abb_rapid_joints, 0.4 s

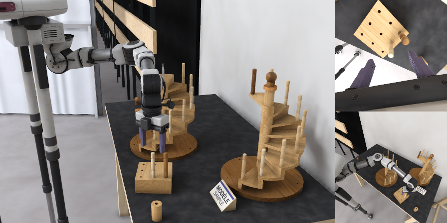R joints 43 99 99 73 79 84 -137, 363 -608 183, 0 0 -100, 39 -92 0, 72. Torso joints 683. Base. Camera -178 -1591 746, 49 80 -36, 85 -52 0
MoveAbsJ [42.5,99.2,98.8,73.1,78.7,84.4,-137.1], vmax, fine, tool0;
g_MoveTo 71.8;
Set_torso [682.9];
Set_base [0.0,0.0,0.0];

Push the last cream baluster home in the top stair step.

MoveAbsJ [42.6,96.2,101.0,73.3,80.9,81.4,-137.3], vmax, fine, tool0;
g_MoveTo 33.8;
Set_base [0.2,0.0,0.0];
